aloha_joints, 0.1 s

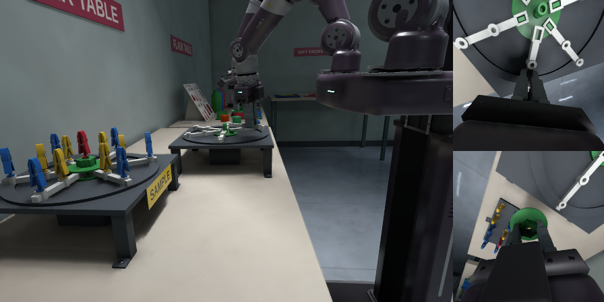R joints 29 22 31 98 -1 29 -160, 385 -373 167, 0 -1 -100, 74 67 -1, 34. L joints -43 8 81 41 10 49 -173, 343 -117 144, -7 -10 -99, -50 -86 13, 10. Torso joints 729. Base. Camera 347 750 291, 9 -96 -27, -100 -8 -3
[-0.756, 0.145, 1.420, 0.713, 0.170, 0.852, -3.025, 0.11, 0.508, 0.376, 0.541, 1.704, -0.022, 0.512, -2.798, 0.36, 0.729, 0.000, 0.000, 0.000]

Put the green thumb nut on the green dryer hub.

[-0.760, 0.171, 1.409, 0.701, 0.159, 0.853, -3.014, 0.00, 0.508, 0.376, 0.541, 1.704, -0.022, 0.512, -2.798, 0.00, 0.729, 0.000, 0.000, 0.000]
